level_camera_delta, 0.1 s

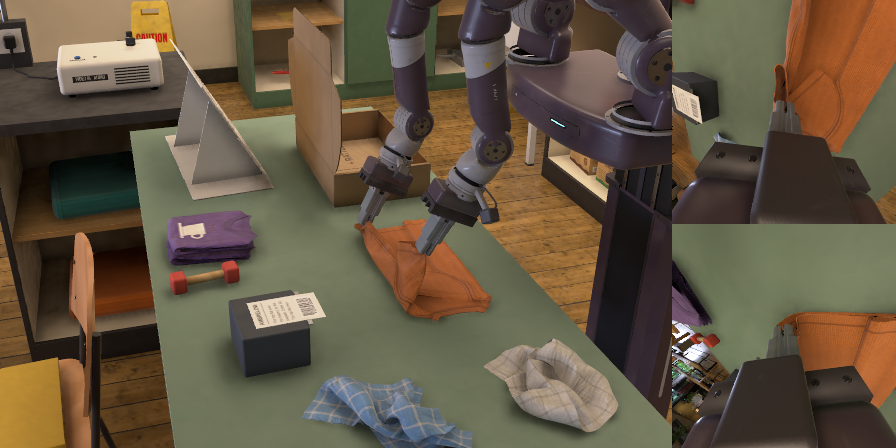R 53 771 1491, -43 88 -19, 86 47 23, 3. L 154 718 1280, -47 88 0, 85 45 27, 2. Base. Camera 815, 0 47 89, 100 1 0

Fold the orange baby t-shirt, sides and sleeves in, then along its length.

R504502501499500504501 L517508505501500504500 B500500500
